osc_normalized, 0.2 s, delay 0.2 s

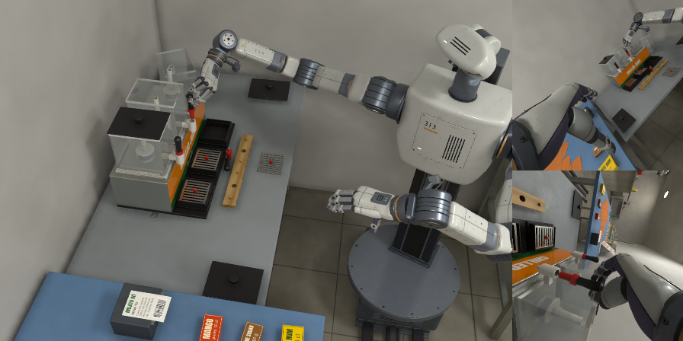R 296 -790 322, 66 -53 -54, 62 78 0, 16, tips 15 31 124, 24 62 125, 6 62 125, -10 43 56, -22 42 51. L 573 -88 458, 0 -36 -93, 0 93 -36, 96, tips 15 12 123, 21 -106 124, 4 -106 125, -13 -107 122, -28 -104 102. Base. Camera 1433 153 1527, -59 -35 -73, -52 85 1

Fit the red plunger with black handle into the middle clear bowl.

[0.002, 0.000, -0.025, -0.006, -0.006, 0.000, 0.97, 0.000, 0.000, 0.000, 0.000, 0.000, 0.000, 0.000, 0.000, 0.000, 0.000, 0.000, 0.000, 0.000, 0.000, 0.000, 0.000, 0.000, 0.000, 0.000, 0.000, 0.000, -1.00, 0.000, 0.000, 0.000, 0.000, 0.000, 0.000, 0.000, 0.000, 0.000, 0.000, 0.000, 0.000, 0.000, 0.000, 0.000, 0.000, 0.000, 0.000]
